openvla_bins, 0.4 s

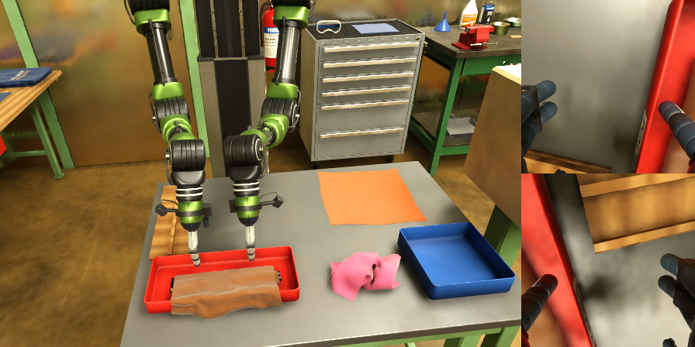R -155 169 971, 4 72 69, -1 -69 72, 100, tips 0 -59 146, 12 58 147, -12 57 147. L -28 158 981, 2 72 69, 8 69 -72, 100, tips 0 59 145, 12 -58 147, -12 -58 147. Base. Camera 1560, -4 -84 -54

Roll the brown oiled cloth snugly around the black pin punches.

129 135 132 128 128 128 203 128 128 128 128 128 128 128 128 128 128 134 132 128 128 128 203 128 128 128 128 128 128 128 128 128 128 128 128
